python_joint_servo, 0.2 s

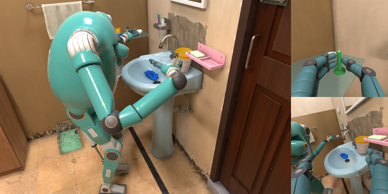R joints 31 42 -4 110 125 -74 41, 387 -102 1023, -13 99 -7, 97 11 -21, 126, tips 0 -75 146, 12 74 147, -12 74 147. L joints -6 1 64 126 7 -24 98, 192 712 964, 49 87 5, 87 -49 -10, 11, tips 0 14 146, 12 -16 147, -12 -13 147. Torso joints 456. Base. Camera 310 -1084 1434, -3 85 -53, 100 1 -4
right.servo_j([0.544, 0.737, -0.071, 1.919, 2.183, -1.293, 0.714])
right.gripper.move(0.126)
right.move_thumb(0.000, -0.075, 0.146)
right.move_index(0.012, 0.074, 0.147)
right.move_middle(-0.012, 0.074, 0.147)
left.servo_j([-0.103, 0.018, 1.118, 2.198, 0.116, -0.422, 1.706])
left.gripper.move(0.011)
left.move_thumb(0.000, 0.014, 0.146)
left.move_index(0.012, -0.016, 0.147)
left.move_middle(-0.012, -0.013, 0.147)
torso.move(0.456)
base.move(0.000, 0.000, 0.000)

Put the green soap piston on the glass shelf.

left.gripper.move(0.028)
left.move_thumb(0.000, 0.026, 0.146)
left.move_index(0.012, -0.026, 0.147)
left.move_middle(-0.012, -0.024, 0.147)
